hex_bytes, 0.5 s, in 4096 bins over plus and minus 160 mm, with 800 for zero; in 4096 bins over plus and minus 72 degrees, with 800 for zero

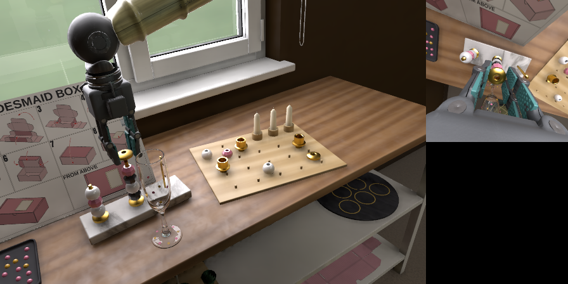R -221 353 591, 0 100 0, 83 0 56, 33. Camera 1286, -4 51 86, 100 8 0

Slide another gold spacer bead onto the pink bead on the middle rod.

7F78088A2800800800D2F
